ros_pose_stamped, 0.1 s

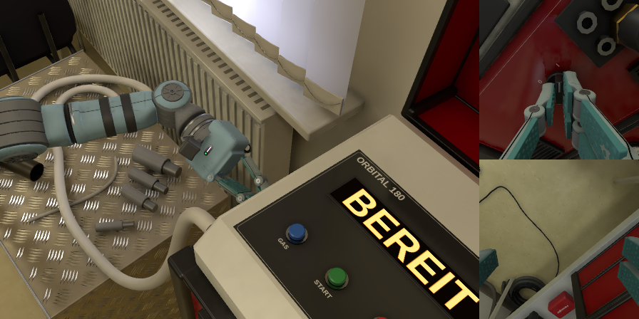R 552 -212 1127, 0 0 -100, 0 100 0, 120. L 587 366 1117, 77 -62 -17, -53 -47 -70, 8. Camera 624 -73 1781, -11 61 -78, 99 17 -1
right_pose: {position: {x: 0.5519, y: -0.2116, z: 1.1267}, orientation: {x: 0.000, y: -1.000, z: 0.000, w: 0.000}}
right_gripper: {position: 0.1200}
left_pose: {position: {x: 0.5870, y: 0.3657, z: 1.1171}, orientation: {x: -0.566, y: 0.513, z: -0.644, w: 0.038}}
left_gripper: {position: 0.0084}

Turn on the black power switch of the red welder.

right_pose: {position: {x: 0.5525, y: -0.2118, z: 1.1264}, orientation: {x: 0.000, y: -1.000, z: 0.000, w: 0.000}}
left_pose: {position: {x: 0.5874, y: 0.3658, z: 1.1173}, orientation: {x: -0.563, y: 0.518, z: -0.643, w: 0.039}}
left_gripper: {position: 0.0270}
